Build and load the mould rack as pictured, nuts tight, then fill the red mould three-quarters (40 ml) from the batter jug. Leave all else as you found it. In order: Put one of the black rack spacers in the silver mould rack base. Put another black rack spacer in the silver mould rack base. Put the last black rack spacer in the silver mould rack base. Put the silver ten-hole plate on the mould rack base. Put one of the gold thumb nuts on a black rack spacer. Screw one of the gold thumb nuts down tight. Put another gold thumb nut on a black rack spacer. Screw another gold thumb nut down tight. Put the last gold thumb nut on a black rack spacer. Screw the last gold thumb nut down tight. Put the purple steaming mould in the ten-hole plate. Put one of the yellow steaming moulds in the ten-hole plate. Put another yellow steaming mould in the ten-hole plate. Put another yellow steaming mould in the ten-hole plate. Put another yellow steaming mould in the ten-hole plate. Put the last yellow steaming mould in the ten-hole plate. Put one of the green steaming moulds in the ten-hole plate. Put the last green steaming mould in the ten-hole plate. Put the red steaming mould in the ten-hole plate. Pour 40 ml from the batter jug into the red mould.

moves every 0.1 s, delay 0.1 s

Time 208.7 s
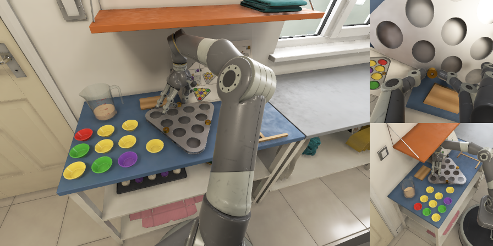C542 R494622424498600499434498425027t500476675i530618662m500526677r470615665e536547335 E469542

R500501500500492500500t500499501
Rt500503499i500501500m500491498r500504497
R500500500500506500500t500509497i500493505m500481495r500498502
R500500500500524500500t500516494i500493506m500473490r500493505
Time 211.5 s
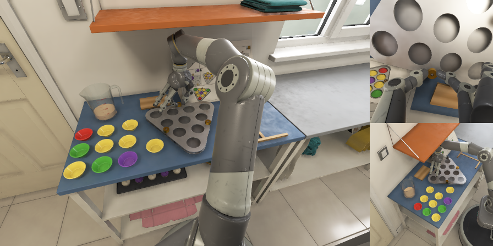C542 R494622423498600499409498458018t500481674i530618663m500522677r470617664e535546334 E469542

R501500503500549500500i500492506r500492505
R501500503501542500500t500510496i500496503m500480493r500496502
R503502503501524500500t500500501i500503498m500497499r500503498
Rt500492503i500505496m500507502r500506496
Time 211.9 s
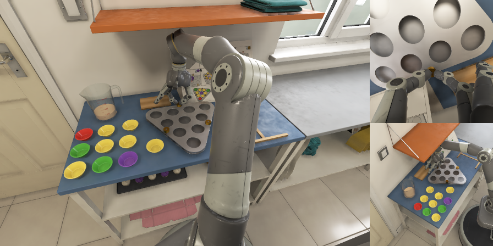C542 R493621424498600501403497524005t500488672i530611668m500516675r470610668e532543331 E469542

Rt500491503m500508502
Rt500489503m500508502
hold
R501504501500493500500m500506502
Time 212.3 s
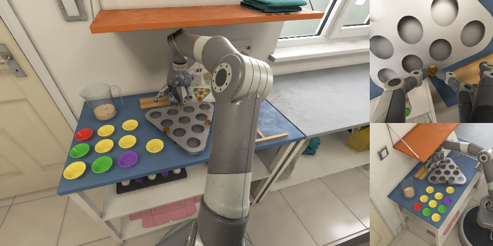C542 R494621424497600502403497525019t500479674i530615665m500522675r470614665e532543331 E469542

R501504500500474499500t500498500m500507502
R500504500499457499500m500507502e509507507
R500502500499450499500
R501501500500449499500t500497500i500502498m500500501r500503498
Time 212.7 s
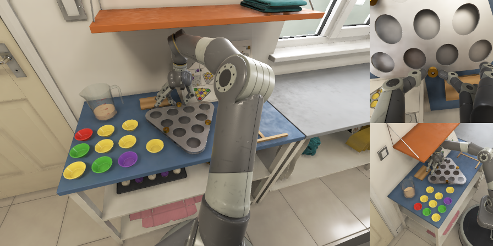C542 R494622424498600500402498480028t500477674i530615665m500528677r470614665e534545332 E469542

R500499499501450500500t500496501i500505496m500498501r500506496
R500500500500456500500t500501502i500509492m500496501r500510492
R500501500500476500500t500502501m500495500
R499501500500493500500t500503501i500505496m500495500
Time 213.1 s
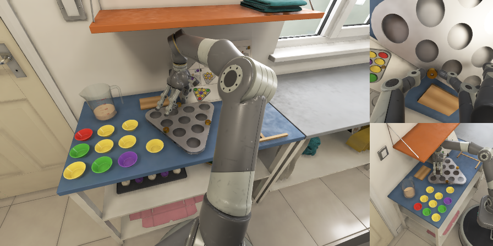C542 R494622424498600499438498422028t500475676i530621660m500526678r470622660e536547334 E469542

R500500500t500501500m500498499
Rt500507498i500498502m500489497r500499501
Rt500513495i500493506m500479492r500495505
Rt500510496i500493506m500483494r500490508
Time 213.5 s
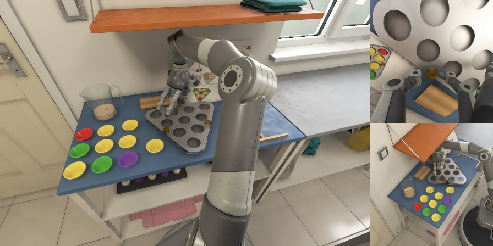C542 R494622424498600499439498421020t500479675i530622659m500522678r470623659e537547335 E469542

R500500500500506500500t500508497i500492506m500486495
R500500500500525500500t500510496i500492506m500483493r500492506e499499499
R500500501500541500500t500512496i500492506m500480492r500492506
R500500501500547500500t500513495i500492505m500478491r500492505
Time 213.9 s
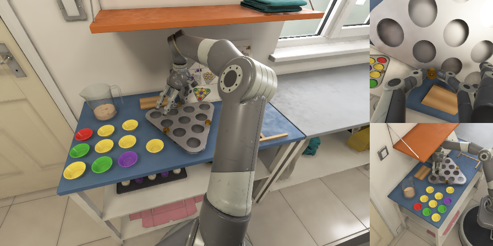C542 R494622423498600499416498446019t500480675i530613666m500522678r470612667e536546334 E469542

R500500502500549500500t500515494i500492505m500472488r500492505
R501501502500549500500t500516493i500492505m500470487r500493504
R502503503500546500500t500510496i500494503m500481493r500495503
R504504503500530500500t500498501i500501500m500496499r500501500
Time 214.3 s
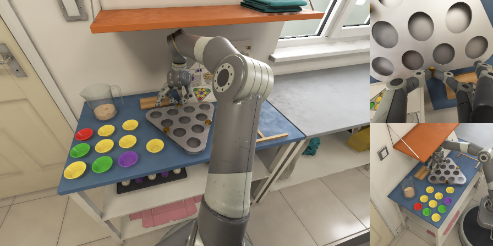C542 R493621423497600501400497507005t500488672i530605671m500516675r470604672e533544332 E469542

Rt500493503i500505497m500504501r500504498
R505504502500502499500t500492502i500505497m500506501
R504504502500501499500t500490503m500507501
Rt500491502m500506501
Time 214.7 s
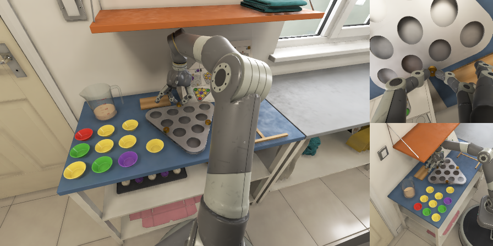C542 R494620424497600501403497525015t500482674i530608670m500520675r470607671e531543331 E469542

R502504501500497499500e504502502
R501504500500480499500m500505502
R500504500500461499500m500505502
R500504500500452499500m500505502
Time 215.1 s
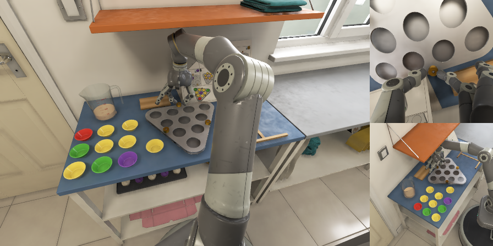C542 R494621424498600501400498495026t500477675i530608669m500526677r470607670e533544332 E469542

R500502499500451500500
R501501499499451500500
R500500500500453499500t500501501i500517488m500499501r500517486e508507506
R499500500500469499500m500497501
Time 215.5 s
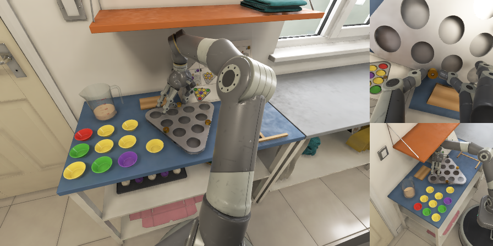C542 R495622424498600499424498435028t500476675i530609669m500528677r470608670e535546334 E469542

Rm500496500
R500500500500499500500m500495500r500506495
R500500500500503500500t500504500m500495500
R500500500500520500500m500499500
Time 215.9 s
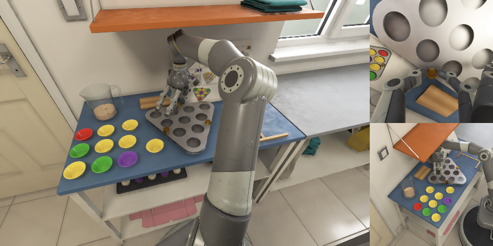C542 R495622424498600499437498422024t500477676i530623659m500524678r470625657e537547335 E469542

R500500500500538500500t500499500m500499499
R500500500500547500500t500505498i500500499m500488496r500497503
R500500501500549500500t500513495i500497503m500476491r500493506
R501500501500548500500t500520491i500493506m500466485r500493506
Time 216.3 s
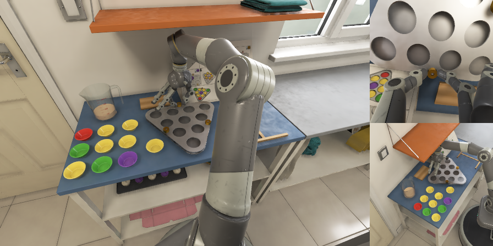C542 R494622423498600500402498479020t500480675i530621661m500523678r470622659e534545333 E469542

R502500502501546500500t500518492i500492506m500468486r500492506e497496496
R502502503501530500500t500516493i500491506r500492506
R505505502500511500500t500508497i500493505m500478491r500492506
Rt500509496i500492505m500477490r500492505
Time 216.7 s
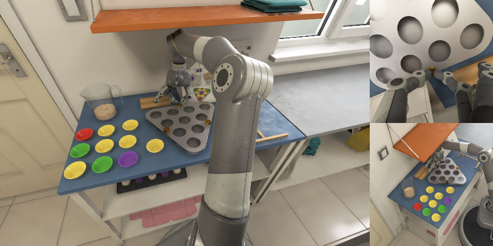C542 R493621424497600501403497523004t500488672i530611668m500516676r470613666e532544332 E469542

Rt500510496i500492505m500476489r500492505
Rr500493504
Rt500504498i500502499m500482492r500501500
Rt500492502i500513491m500498499r500511493
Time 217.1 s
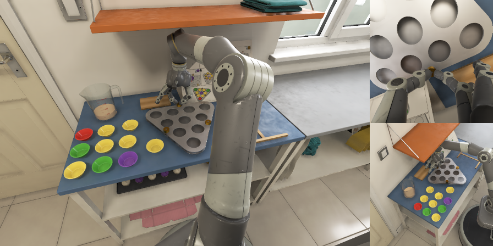C542 R493620424497600501403497523004t500488672i530604672m500516676r470605671e533544332 E469542

Rt500483504i500515490m500510502r500516489
Rt500481504i500513490m500513502r500514490
Rt500478505i500510491m500514503r500510492
Rt500490502m500513504
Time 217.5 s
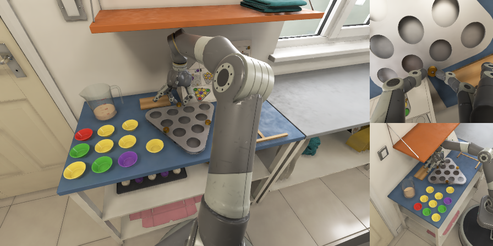C542 R494621424497600501403497523024t500475675i530619662m500522675r470621660e532544332 E469542

Rt500497501m500510503
Rt500497500m500507501
R498493496t500489499m500510499
R496487490t500481500m500515499
